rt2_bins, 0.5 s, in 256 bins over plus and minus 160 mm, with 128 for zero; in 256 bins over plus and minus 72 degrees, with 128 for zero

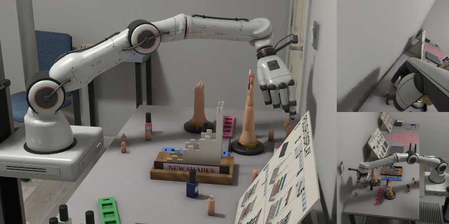R 831 208 108, 26 6 -96, 19 -98 -1, 25, tips 22 34 176, 22 99 178, 9 62 105, -14 57 94, -31 56 84. Base. Camera 690 -1318 627, -17 93 -33, 98 17 -1

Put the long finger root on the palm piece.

0 128 128 113 128 128 128 208 128 128 128 128 128 128 128 128 128 128 128 128 128 128 128 128 128 128
